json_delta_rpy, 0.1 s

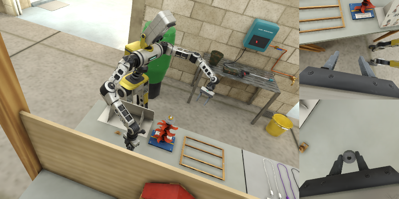R 411 -518 76, 0 0 -100, 99 -11 0, 38. L 576 145 219, -1 -50 -87, -100 1 0, 60. Base. Camera 812 -1104 1169, -37 65 -66, 76 62 18

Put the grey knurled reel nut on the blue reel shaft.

{"right": {"position": {"x": 5.9, "y": 13.3, "z": 19.0}, "rotation": {"roll": 0.0, "pitch": -0.1, "yaw": 1.0}, "grip": 0.25}}
